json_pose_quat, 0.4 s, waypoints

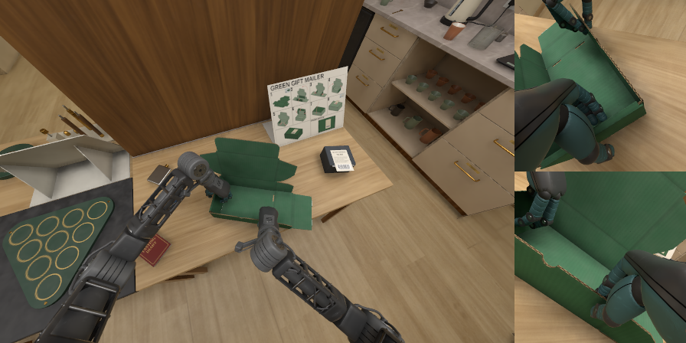R 391 -28 838, 9 -1 -100, 99 -11 9, 0, tips 15 38 124, 22 50 126, 4 51 123, -13 49 122. L 491 171 836, 5 35 -93, 13 92 36, 37, tips 15 -24 125, 24 -74 126, 7 -78 126, -10 -40 66. Base. Head 0 60. Camera 227 0 1505, 50 0 -87, 0 -100 0
{"right": {"position": [0.391, -0.028, 0.838], "rotation": [0.033, 0.743, 0.668, 0.028], "gripper": 0.000, "thumb": [0.015, 0.038, 0.124], "index": [0.022, 0.050, 0.126], "middle": [0.004, 0.051, 0.123], "ring": [-0.013, 0.049, 0.122]}, "left": {"position": [0.491, 0.171, 0.836], "rotation": [0.015, 0.068, 0.981, 0.182], "gripper": 0.037, "thumb": [0.015, -0.024, 0.125], "index": [0.024, -0.074, 0.126], "middle": [0.007, -0.078, 0.126], "ring": [-0.010, -0.040, 0.066]}, "base": [0.000, 0.000, 0.000], "head": [0.000, 1.047]}

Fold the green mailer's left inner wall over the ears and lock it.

{"right": {"position": [0.389, -0.028, 0.828], "rotation": [0.032, 0.743, 0.668, 0.024], "thumb": [0.019, 0.071, 0.108], "index": [0.019, 0.031, 0.116], "middle": [0.004, 0.046, 0.120], "ring": [-0.012, 0.044, 0.120]}, "left": {"position": [0.490, 0.169, 0.820], "rotation": [0.016, 0.068, 0.981, 0.183], "gripper": 0.032, "thumb": [0.015, -0.031, 0.124], "index": [0.024, -0.076, 0.125], "middle": [0.007, -0.077, 0.125]}, "head": [-0.002, 1.047]}
